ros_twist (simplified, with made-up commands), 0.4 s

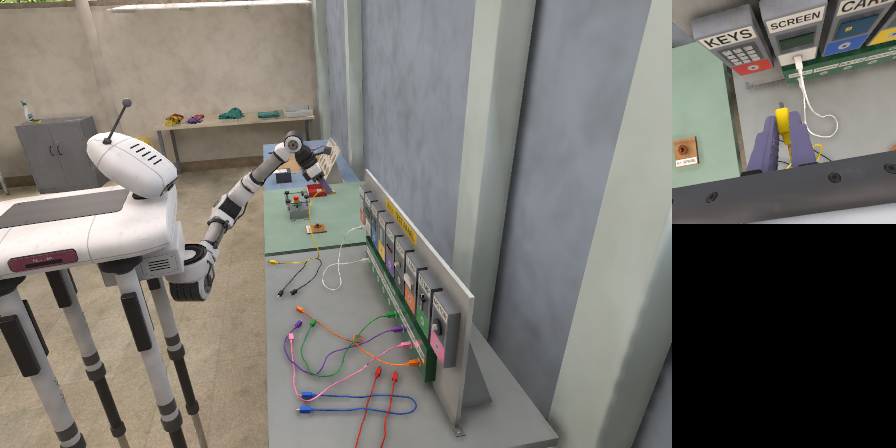R 762 229 359, 51 -7 -86, -13 -99 0, 13. Base. Camera 375 -1157 879, 26 87 -42, 95 -30 -4

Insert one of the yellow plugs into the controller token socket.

twist: {linear: {x: 0.000, y: -0.142, z: -0.156}, angular: {x: 0.01, y: 0.07, z: -0.01}}
gripper: {position: 0.000}
cmd_vel: {linear: {x: 0.000, y: 0.000}, angular: {z: 0.000}}
